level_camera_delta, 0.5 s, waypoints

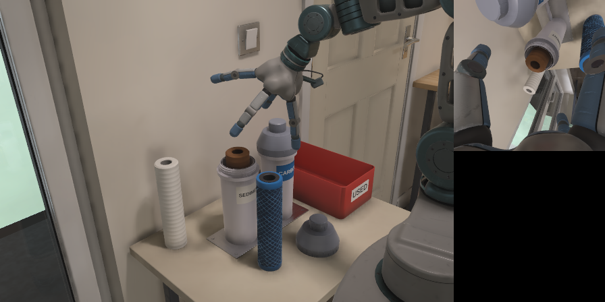R 42 356 925, -52 82 24, -43 -1 -90, 160, tips 0 -93 158, 121 0 140, 0 93 158, -122 0 140. Camera 716, -2 43 90, 100 5 0

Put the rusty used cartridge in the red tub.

R480562510500500500467t500522500i503500497m500480500r498500499
